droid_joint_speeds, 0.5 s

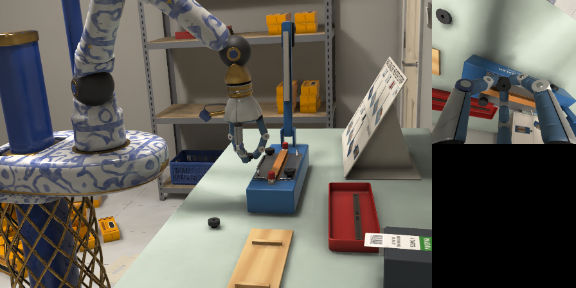R joints 41 30 38 111 -21 44 -76, 490 -67 987, 5 5 -100, 10 99 5, 21, tips 0 -19 146, 16 9 146, -15 9 146. Torso joints 595. Base. Camera 764 -1236 1367, -28 92 -28, 96 27 -7

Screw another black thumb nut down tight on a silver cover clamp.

[-0.38, 0.49, 0.30, -0.62, -0.36, 0.46, -1.03, 0.96, 0.000, 0.000, 0.000, 0.001, -0.003, 0.000, -0.002, -0.001, 0.002, 0.000, 0.000, 0.000, 0.000]
